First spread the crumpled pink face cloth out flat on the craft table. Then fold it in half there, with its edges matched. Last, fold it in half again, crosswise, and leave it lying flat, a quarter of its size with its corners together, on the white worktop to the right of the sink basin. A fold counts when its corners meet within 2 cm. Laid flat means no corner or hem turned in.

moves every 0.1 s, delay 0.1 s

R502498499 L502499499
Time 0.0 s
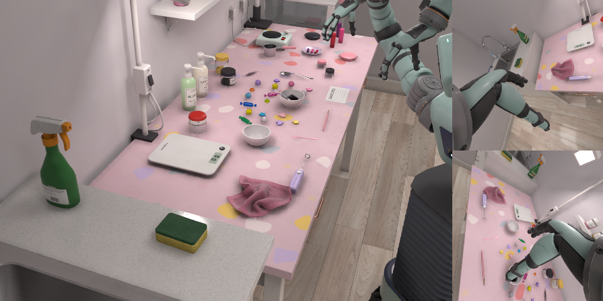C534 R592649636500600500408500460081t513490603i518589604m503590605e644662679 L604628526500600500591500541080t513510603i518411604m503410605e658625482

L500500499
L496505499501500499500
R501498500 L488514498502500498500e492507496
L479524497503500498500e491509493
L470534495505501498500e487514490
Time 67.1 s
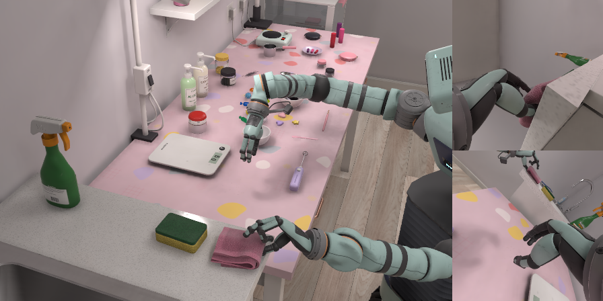C534 R520705549493598484458483411036t513515604i518564605m504563606e578690628 L516683439408528475532594488020t512483605i513438606m505464562e634713459

L503497501
hold
hold
hold
hold
L502498501497498495500
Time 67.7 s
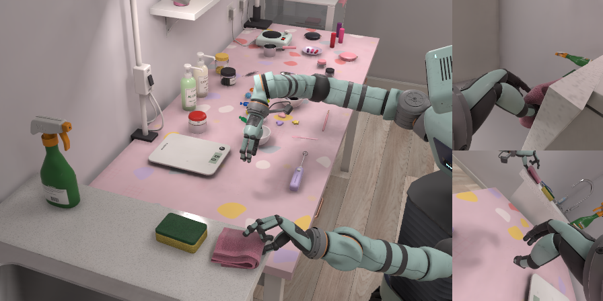C534 R520705549493598484458483411036t513515604i518564605m504563606e578690628 L516683439408529475532594488020t512483605i513438606m505464562e634712458

L500499499494497490500
L499499499493496488500
L499499498493496488500
L499500498493496489500
L499500498493497489500
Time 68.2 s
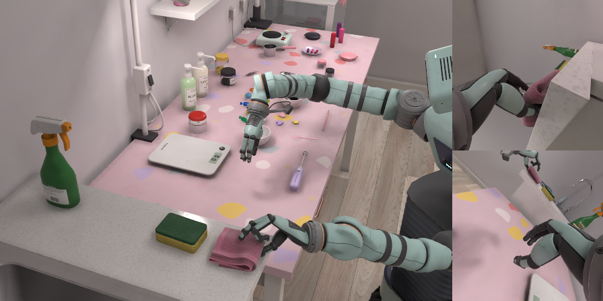C534 R520705549493598484458483411036t513515604i518564605m504563606e578690628 L514684437417543464552583479020t512483605i513438606m505464562e631706461

L499500499494497489500
L500499499495497490500
L501499500497499494500
L503499501499500498500
hold
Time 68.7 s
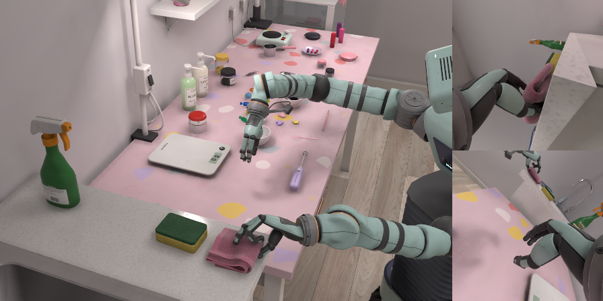C534 R520705549493598484458483411036t513515604i518564605m504563606e578690628 L513685436425551458564573475020t512483605i513438606m505464562e630699462

hold
L504498501500500500500t500496500i500504500
Lt500494500i500506500
Li500506500
Lt500495500i500506500
Lt500495500i500506500
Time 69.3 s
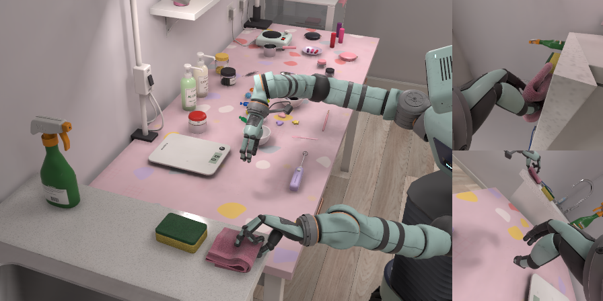C534 R520705549493598484458483411036t513515604i518564605m504563606e578690628 L513685436425551457564573475013t512479605i513443606m505464562e630699462

L504499502t500495500i500506500
Lt500495500i500507500
Lt500494500i501507500
Lt500494499i501508499
Lt500493499i501509498
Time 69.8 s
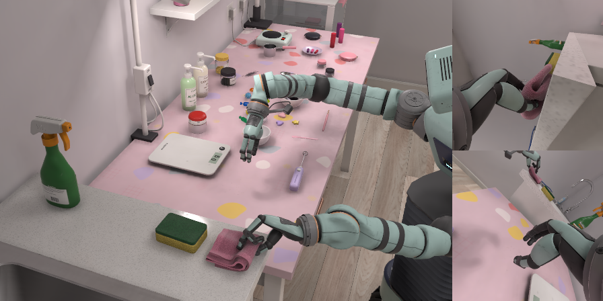C534 R520705549493598484458483411036t513515604i518564605m504563606e578690628 L513685436425551457564573475003t512473605i513451607m505464562e630699462

Lt500497499i501509498
Lt501493498
Lt501488497i502512496m500500498
Lt502484495i503515494m500500497
hold
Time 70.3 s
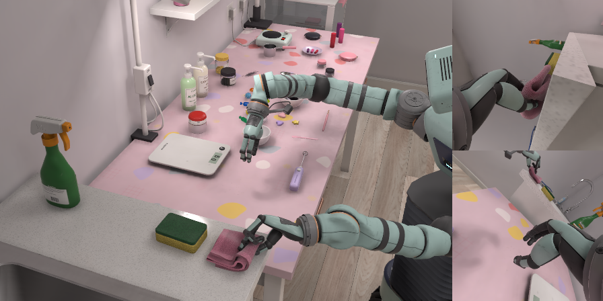C534 R520705549493598484458483411036t513515604i518564605m504563606e578690628 L513685436425551457564573475001t512472605i514454606m505464561e630699462

L504499501m500500497
hold
L504500501m500500497
L504500501
Lm500500497
L504499501
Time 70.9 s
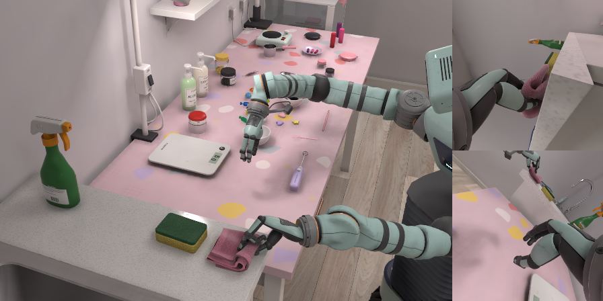C534 R520705549493598484458483411036t513515604i518564605m504563606e578690628 L513685436425551457564573475000t514471605i516454606m505463555e630699462

Lm500500498
Lm500499498
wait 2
L505498502502500506500
L506497502505500513500
L505496501506500515500
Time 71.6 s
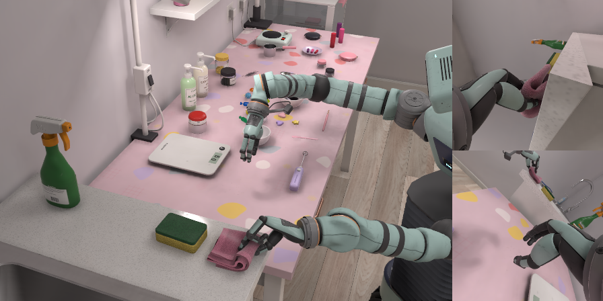C534 R520705549493598484458483411036t513515604i518564605m504563606e578690628 L513685436421545459557579478001t513471605i516453606m505462553e630704462

L505495502506500515500
L505495502506500515500
L505496502505500515500
L506496501505500515500
L506497501506501515500
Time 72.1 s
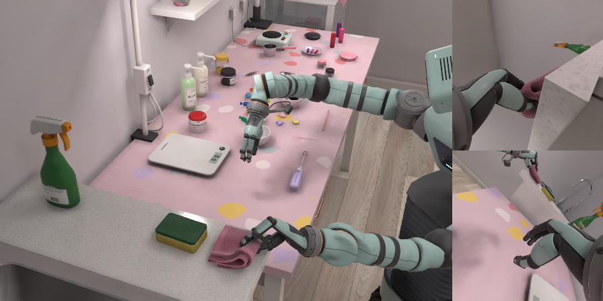C534 R520705549493598484458483411036t513515604i518564605m504563606e578690628 L514683436411526463532594488000t512470605i516453606m505462553e630712465

L506496501506501515500
L506496502506500515500
L506496502506500514500
L505496501505501512500
L505497501502501507500
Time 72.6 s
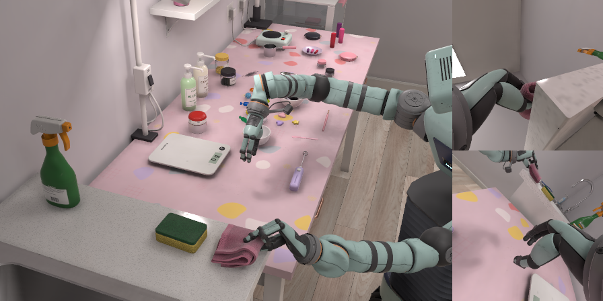C534 R520705549493598484458483411036t513515604i518564605m504563606e578690628 L515681436406505466506600498000t511470604i516453606m505462553e628710468

L505498501501500503500
hold
hold
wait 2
L505497501
L506497501
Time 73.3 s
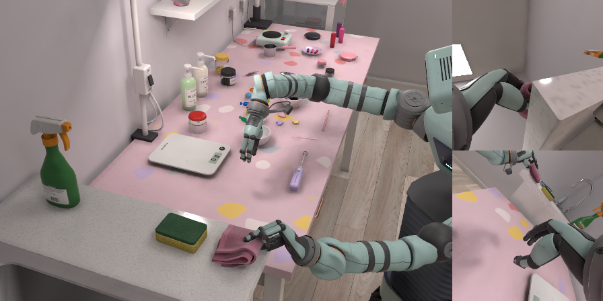C534 R520705549493598484458483411036t513515604i518564605m504563606e578690628 L515681436406503466504600499000t511470604i516453606m505462553e628710469

hold
hold
hold
hold
L504497501499500499500
L503491503498499495500
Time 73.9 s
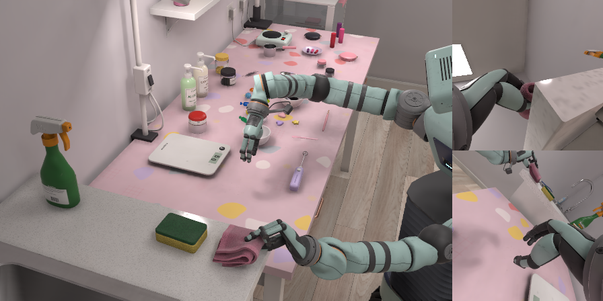C534 R520705549493598484458483411036t513515604i518564605m504563606e578690628 L515680436406503466504600499000t511470604i516453606m505462553e628711468

L501484505497499491500
L499482507495499490500
L498483508495499489500
L496486510496500489500
L494491511496500490500
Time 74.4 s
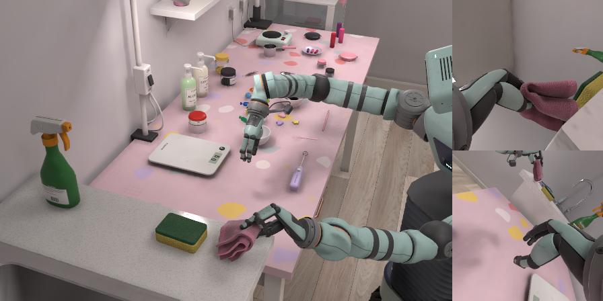C534 R520705549493598484458483411036t513515604i518564605m504563606e578690628 L513674439408517464522597491000t512470605i516454606m505462553e628708469

L496498509497500493500
L499506506
L504511502
L508513498501500502500
L510514496
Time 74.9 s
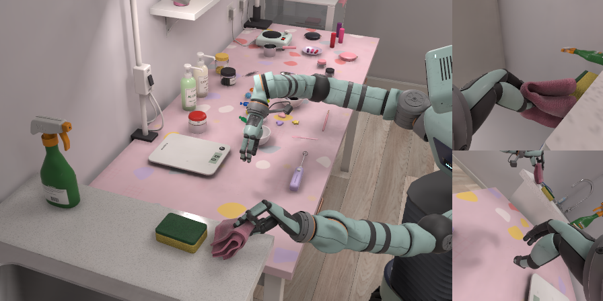C534 R520705549493598484458483411036t513515604i518564605m504563606e578690627 L511678441410523463529595489000t512470605i516454606m505462553e627707470

L512512495501500502500
L511510494
L509508495500500500500
L507503498
hold
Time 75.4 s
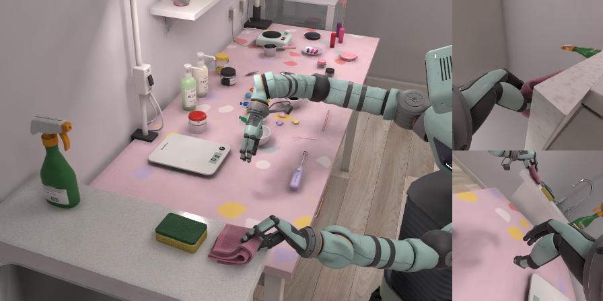C534 R520705549493598484458483411036t513515604i518564605m504563606e578690628 L514683438410522463528595490000t512470605i516454606m505462553e629715468

hold
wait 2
L502499500
L501499500
hold
hold
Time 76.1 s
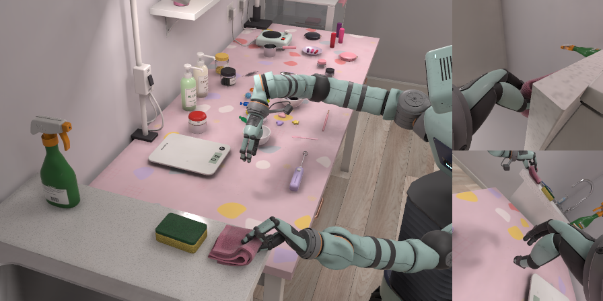C534 R520705549493598484458483411036t513515604i518564605m504563606e578690628 L514684438410522463528596489000t512470605i516454606m505462553e629714468

hold
L502498501498500494500
L501499502495500488500
L501499503494500486500
L500499503495500486500
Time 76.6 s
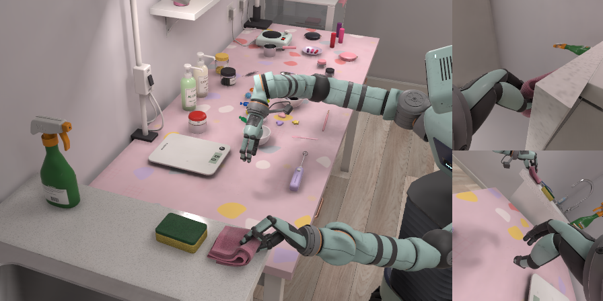C534 R520705549493598484458483411036t513515604i518564605m504563606e578690628 L513684438414533461541590484000t512471605i516454606m505462553e629712466

L500499502495501486500
L500499502495501486500
L501499502495500486500
L501499503495500488500
L502499502497500493500
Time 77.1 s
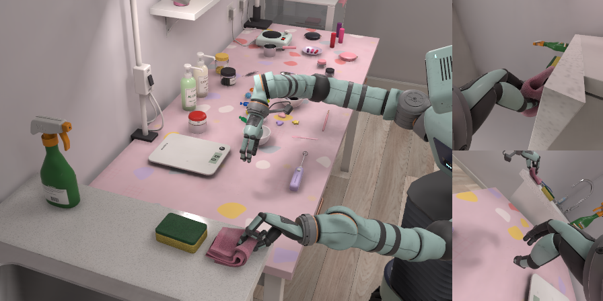C534 R520705549493598484458483411036t513515604i518564605m504563606e578690628 L512685439424550458562574476000t513471605i516454606m505462553e629702465

hold
hold
hold
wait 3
L504499502
hold
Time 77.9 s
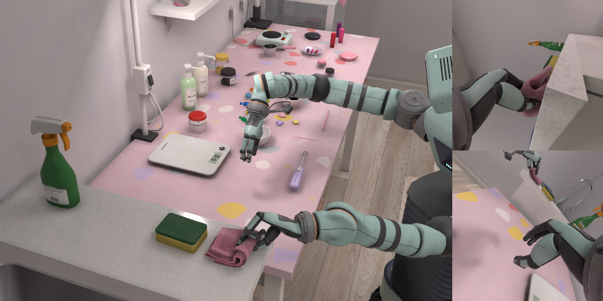C534 R520705549493598484458483411036t513515604i518564605m504563606e578690628 L512685439425551457564573475000t513471605i516454606m505462553e629701465

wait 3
Lt501489497i499511496
Lt500500499i498499499m500501504
Lt500511500i497486500m500501507
Lt501513499i498483499m500499506
Lt501513499i499484498m500500504
Lt500506500i499492499m500500502
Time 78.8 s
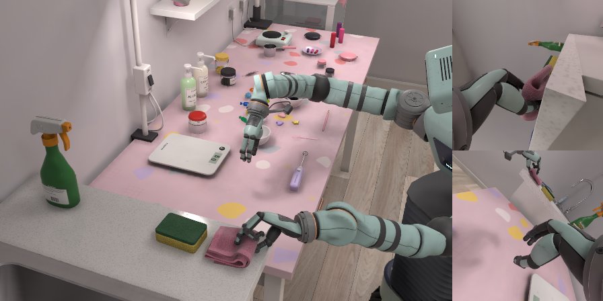C534 R520705549493598484458483411036t513515604i518564605m504563606e578690628 L512685439425551457564573475014t512479605i513443606m505463559e629701465

Li500498500m500501503
hold
Lt500503500
Lt501503500
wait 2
L512498497500500499500
L522496493499500498500t501504500
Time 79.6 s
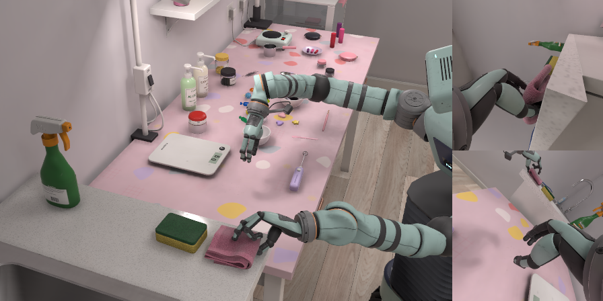C534 R520705549493598484458483411036t513515604i518564605m504563606e578690627 L513685439425551457564573475021t513484604i513436605m505464563e630703463

L524490493498500496500
L521484495497500493500t500502500
L518479499496500491500t500499500
L515477501496500489500
L512479502497500490500
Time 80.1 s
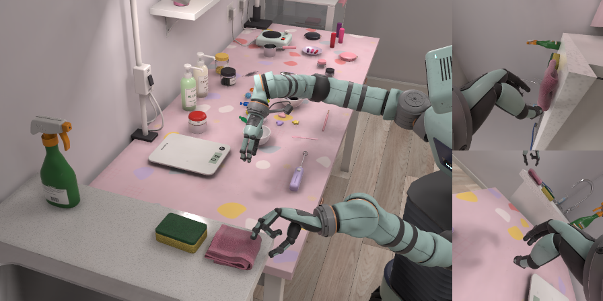C534 R520705549493598484458483411036t513515604i518564605m504563606e578690628 L523680436431556455571564472024t513487604i513436605m505464563e632705458

L510482502497500492500
L507489501498500495500t499499500
hold
hold
hold
